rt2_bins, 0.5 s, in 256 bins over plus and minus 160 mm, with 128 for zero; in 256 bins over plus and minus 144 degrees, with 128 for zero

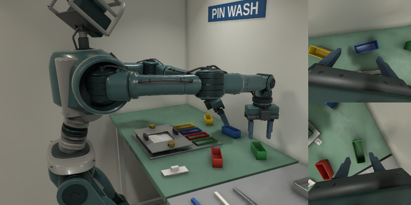R 617 -279 82, 1 0 -100, 91 -41 1, 56. L 610 -51 87, 47 1 -88, -30 -94 -17, 106. Base. Camera -78 -988 484, 34 90 -27, 93 -36 -4

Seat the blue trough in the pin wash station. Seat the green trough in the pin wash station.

0 128 128 128 128 128 128 126 152 116 124 120 126 142 10 128 128 128
